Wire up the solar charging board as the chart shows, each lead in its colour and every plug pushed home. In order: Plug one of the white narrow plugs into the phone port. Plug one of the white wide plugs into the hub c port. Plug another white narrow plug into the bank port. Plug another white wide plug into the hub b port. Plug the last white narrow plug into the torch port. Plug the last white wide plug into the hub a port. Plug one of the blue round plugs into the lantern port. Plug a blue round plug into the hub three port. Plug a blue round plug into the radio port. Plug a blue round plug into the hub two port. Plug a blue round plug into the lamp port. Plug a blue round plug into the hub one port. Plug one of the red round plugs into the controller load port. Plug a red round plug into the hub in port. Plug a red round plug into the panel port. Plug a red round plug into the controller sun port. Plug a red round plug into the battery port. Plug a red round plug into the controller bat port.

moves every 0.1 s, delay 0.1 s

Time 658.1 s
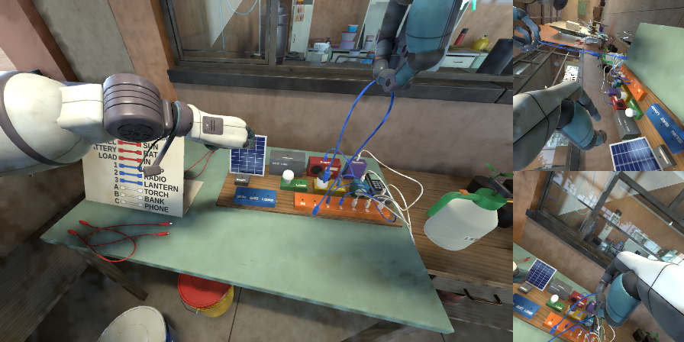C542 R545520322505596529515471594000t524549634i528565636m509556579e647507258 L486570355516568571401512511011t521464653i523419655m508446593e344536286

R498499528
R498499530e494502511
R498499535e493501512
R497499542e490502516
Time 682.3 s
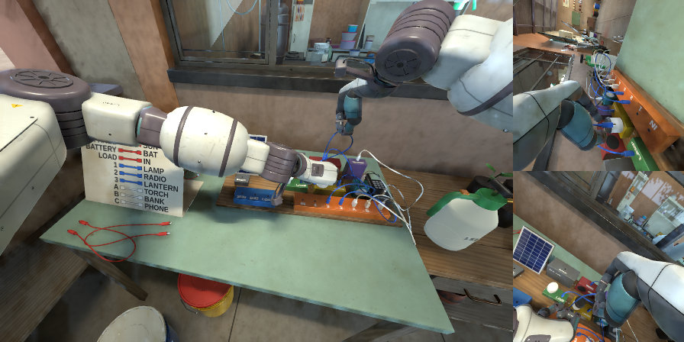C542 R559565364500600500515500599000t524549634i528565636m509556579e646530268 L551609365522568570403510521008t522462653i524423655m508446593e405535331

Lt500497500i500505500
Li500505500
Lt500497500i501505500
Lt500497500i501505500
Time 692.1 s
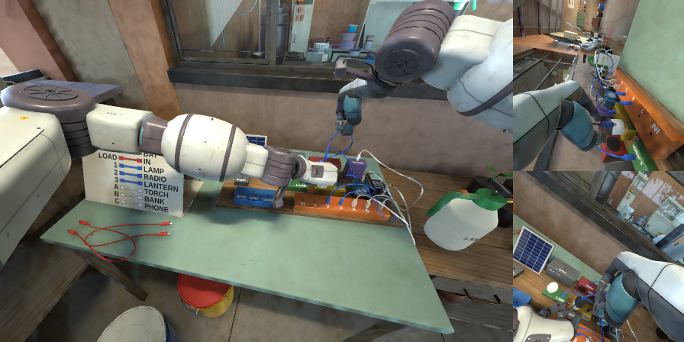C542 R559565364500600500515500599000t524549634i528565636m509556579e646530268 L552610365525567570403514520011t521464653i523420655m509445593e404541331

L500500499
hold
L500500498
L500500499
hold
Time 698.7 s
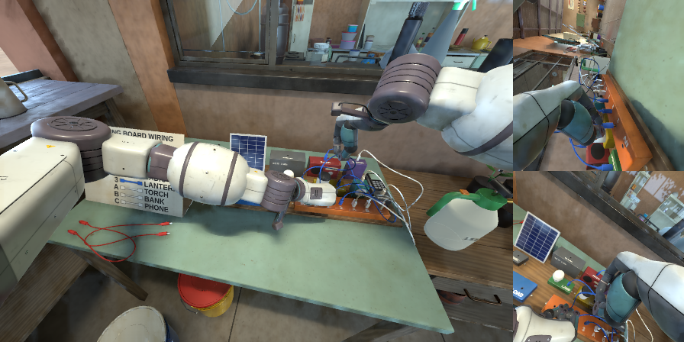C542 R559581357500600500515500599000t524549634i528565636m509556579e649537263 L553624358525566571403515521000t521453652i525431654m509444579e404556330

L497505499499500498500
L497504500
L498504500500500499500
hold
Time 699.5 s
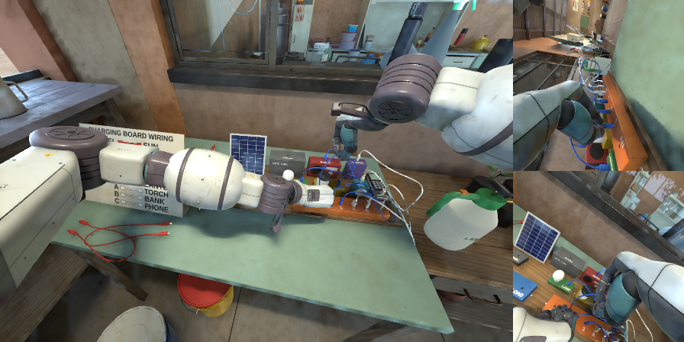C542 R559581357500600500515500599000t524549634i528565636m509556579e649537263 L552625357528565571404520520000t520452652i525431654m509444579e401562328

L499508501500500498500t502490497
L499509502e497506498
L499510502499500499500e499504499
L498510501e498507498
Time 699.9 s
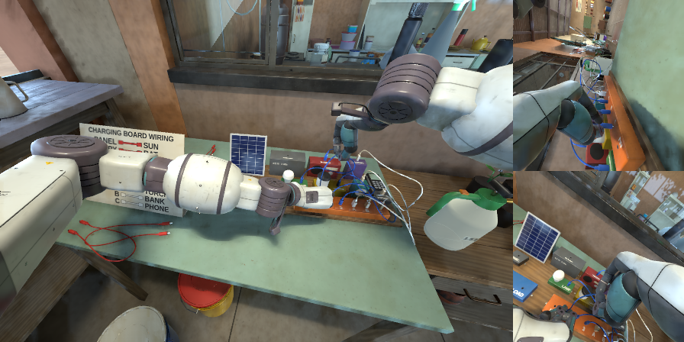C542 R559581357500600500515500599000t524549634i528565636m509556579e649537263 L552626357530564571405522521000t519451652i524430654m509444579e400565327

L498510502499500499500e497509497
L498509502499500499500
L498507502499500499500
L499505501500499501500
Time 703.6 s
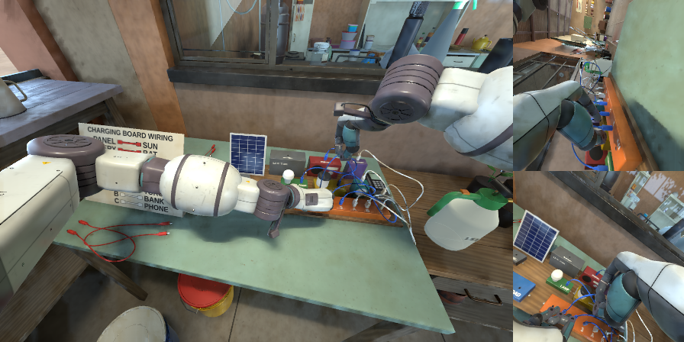C542 R561582358500600500515500599000t524549634i528565636m509556579e650537261 L550625353530564571405522521011t521464653i523419655m509446593e398564326

R518509508 L491489470
R518508508 L492490475
R516507507 L494492480
R514507506 L495493484
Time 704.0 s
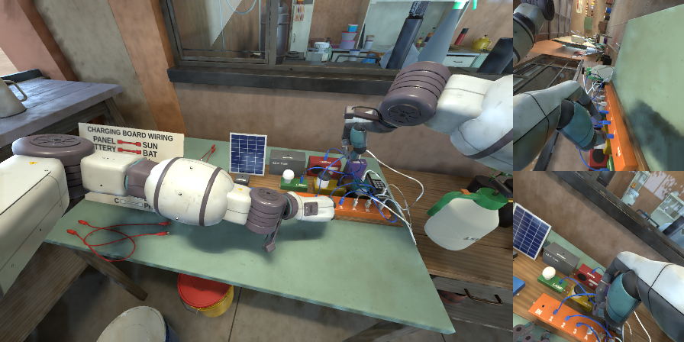C542 R569585361500600500515500599000t524549634i528565636m509556579e652539258 L546620341530564571405522521011t521464653i523419655m509446593e394563325

R511506505 L497497490
R509504504
R505502503e501497498
hold
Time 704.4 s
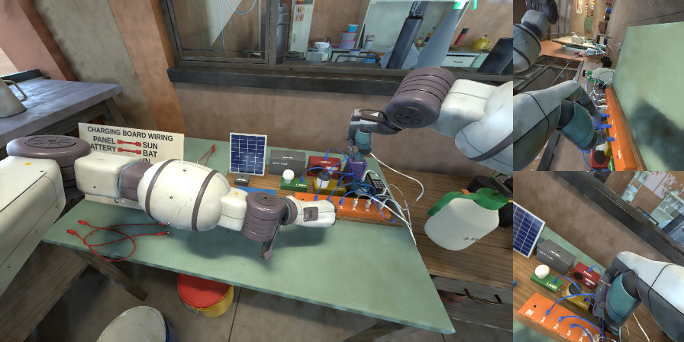C542 R573587363500600500515500599000t524549634i528565636m509556579e653540256 L545618337530564571405522521011t521464653i523419655m509446593e393563324

hold
hold
Ri501496498m500500501 L488495501
Rt500496503i499505503m500499504 L475489502e475484490
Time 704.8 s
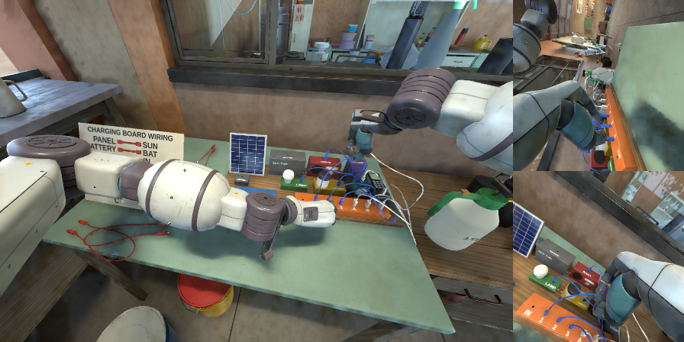C542 R574587364500600500515500599000t524549634i528565636m509556579e653540256 L545618337530564571405522521011t521464653i523419655m509446593e393563324

Rt498479509i496522509m500498509 L463484503500499501500
Rt498469510i494532509m500500509 L457482502500498502500
Ri495527506m500500508 L453481502499498502500
Rt499485503m500500506 L452480503499498502500e456468473
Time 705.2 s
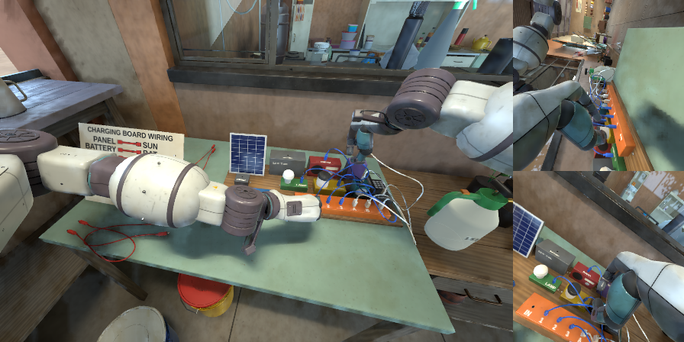C542 R574587364500600500515500599017t522532642i524585644m509554587e653540256 L532613338528564571404521520011t521464653i523419655m509446593e380556319

Ri499505501 L452477505499498503500
L454473507499498503500
L459468510499498503500
Rt501500500 L464464513499497503500
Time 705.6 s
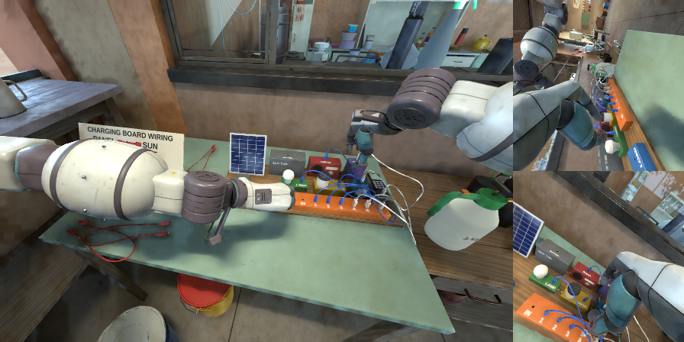C542 R574587364500600500515500599039t521517645i522599646m509554593e653540256 L512603340525565571403518517011t521464653i523419655m509446593e362543307

L469460516
Re500499500 L472459517498498502500e483456475
L475460517498498502500e488455477
R500498500 L477462516499498503500e491461479
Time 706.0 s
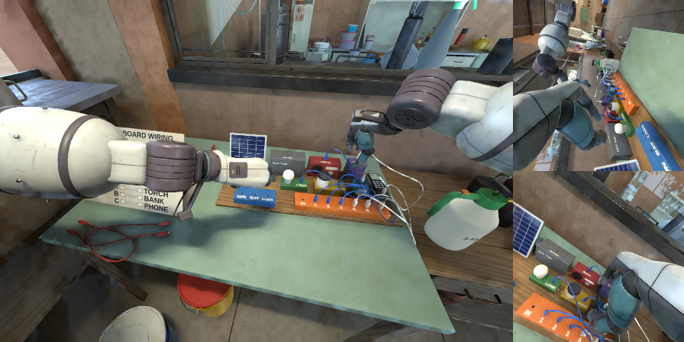C542 R574588364500600500515500599039t522517645i522599646m509554593e653540256 L498588346521567571402516514011t521464653i523419655m509446593e352527295

R500490500 L480468514499498503500e491471481
R500478500 L483471512499498502500e493480484
R500469500 L486477510e493490487
R500464500 L488481508500498501500e495500491
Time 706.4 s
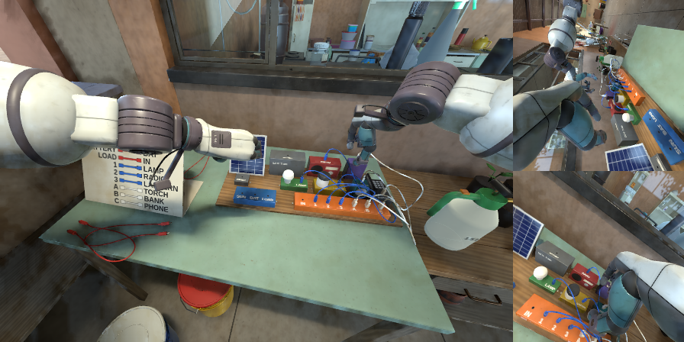C542 R574584364500600500515500599039t522517645i522599646m509554593e653538256 L490574352517568571402513512011t521464653i523419655m509446593e347515287

R500463500 L493489505e496502495
R500464501 Le499501499
R500469501
R500472500
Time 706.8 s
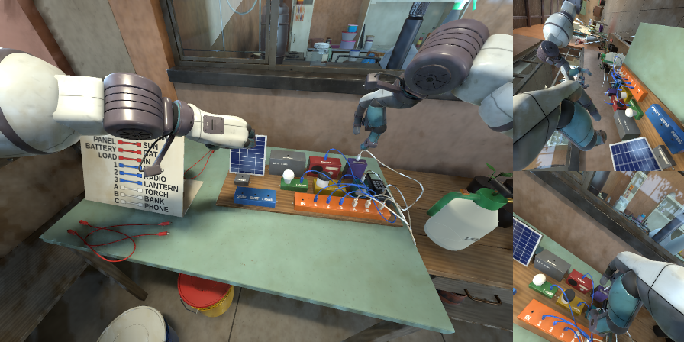C542 R574569364500600500515500599039t522517645i522599646m509554593e653533257 L487569354516568571401512510011t521464653i523419655m509446593e346515285

R500477500
R500481500
R500490500
hold
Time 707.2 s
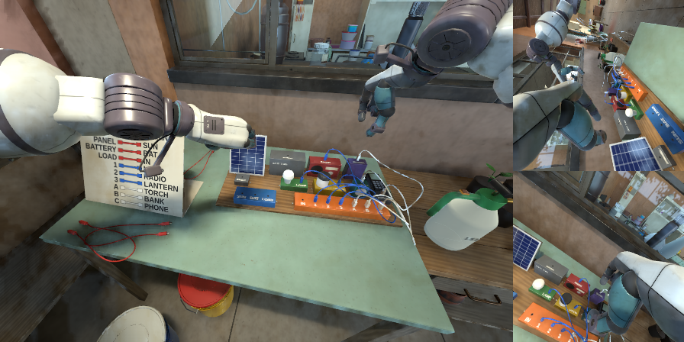C542 R574559364500600500515500599039t522517645i522599646m509554593e652529258 L487569354516568571401512510011t521464653i523419655m509446593e346515285

hold
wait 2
B501500504
B505499516
R499500501 B510498534
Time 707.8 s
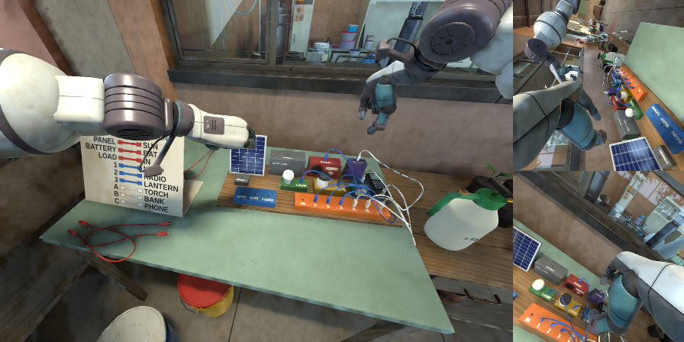C542 R574558364500600500515500599039t522517645i522599646m509554593e651529258 L487569354516568571401512510011t521464653i523419655m509446593e346515285

B515496551
B519496563
B521496569
B521496570
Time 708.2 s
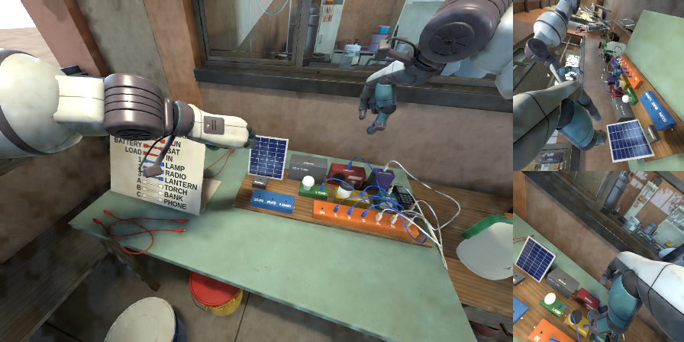C542 R574558364500600500515500599039t522517645i522599646m509554593e650529263 L487569354516568571401512510011t521464653i523419655m509446593e343515282

B519496565
B516497554
B512498539
B507498521
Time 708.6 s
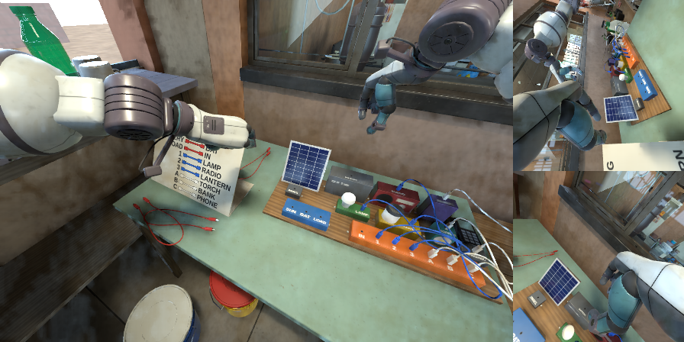C542 R574558364500600500515500599039t522517645i522599646m509554593e651529258 L487569354516568571401512510011t521464653i523419655m509446593e346515284

hold
hold
hold
hold
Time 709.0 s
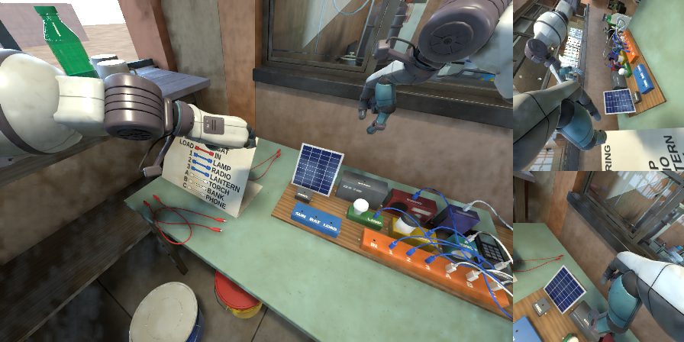C542 R574558364500600500515500599039t522517645i522599646m509554593e651529258 L487569354516569571401512510011t521464653i523419655m509446593e346515284

hold
hold
hold
hold
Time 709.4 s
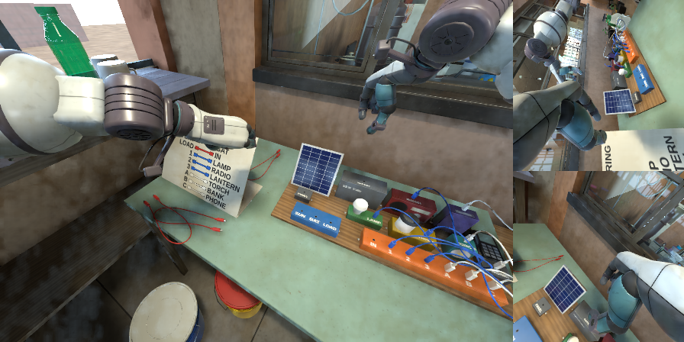C542 R574558364500600500515500599039t522517645i522599646m509554593e652529258 L487569354516568571401512510011t521464653i523419655m509446593e346515284

hold
hold
R489504508500497500500t500502497i501498497
R478509517500494500500t501505491i502495491
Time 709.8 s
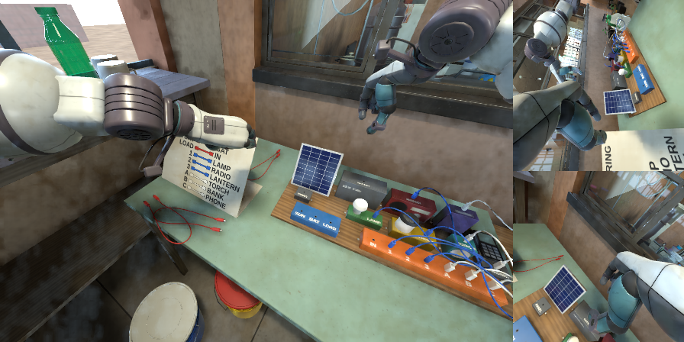C542 R574558364500600500515500599039t522517645i522599646m509554593e651529258 L487569354516568571401512510011t521464653i523419655m509446593e346515285

R468513525500492500500t502508488i503492489
R463515529500491500500t501509491i502491492e479504532
R460515530500489500500t501510496i502490497e476504534
R458516531501488500500t500508499i501490500e474506534
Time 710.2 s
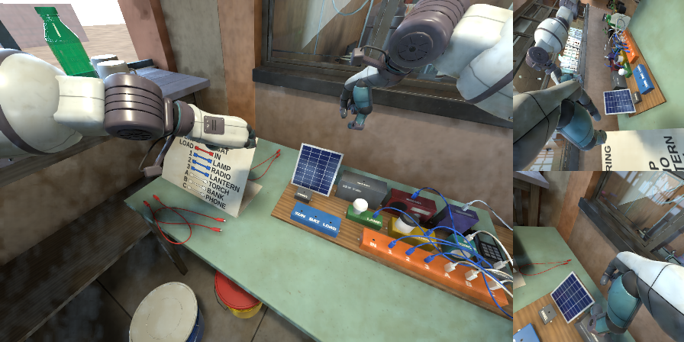C542 R563563373500600500505500600027t524525634i525591636m509554593e645531269 L487569354515569571401512510011t521464653i523419655m509446593e346515285

R458517532501489500500i500495500e472507534
R458516532501489500500t500503500i500495500e470505533
R458518532501489500500t501500500e469507532
R457516533501488501500t500501500
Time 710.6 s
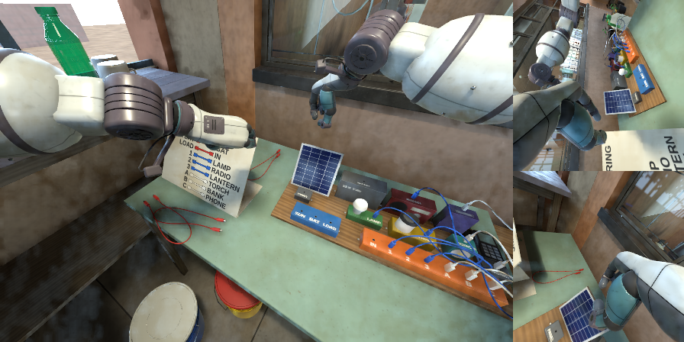C542 R546569386501600499489501599014t524533633i526582635m509554593e634533283 L487570354515569571401512510011t521464653i523419655m509446593e346515285

R458518532501488501500t500503500i500499500
R458517532501489500500t500502500
R459519532501489500500t500501499i500498499m500500499e464510527
R459522531501489500500t500501500i500499500m500501500e462510526
